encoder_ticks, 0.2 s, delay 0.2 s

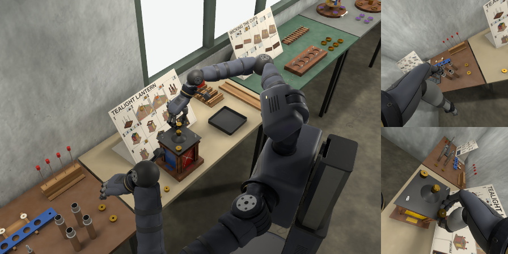R joints 102 55 -99 102 109 -55 -22, 530 -172 187, -1 -1 -100, 43 90 -1, 25, tips 16 26 124, 24 66 126, 7 67 126, -10 42 56, -22 42 51. L joints 67 63 -18 119 76 -113 38, 443 343 347, 0 0 -100, -100 0 0, 96, tips 15 12 123, 21 -106 124, 4 -106 125, -13 -107 122, -28 -104 102. Torso joints 607. Base. Camera -26 826 1287, 32 -64 -70, -90 -45 0
3205,2673,922,3213,3293,1426,1801,25,16,26,124,24,66,126,7,67,126,-10,42,56,-22,42,51,2808,2769,1846,3407,2913,758,2475,96,15,12,123,21,-106,124,4,-106,125,-13,-107,122,-28,-104,102,607,0,0,2048

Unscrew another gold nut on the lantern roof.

3313,2669,807,3363,2928,1443,2510,27,16,26,124,24,69,126,7,68,126,-10,41,64,-21,40,56,2806,2770,1846,3407,2913,759,2475,96,15,12,123,21,-106,124,4,-106,125,-13,-107,122,-28,-104,102,607,0,0,2048
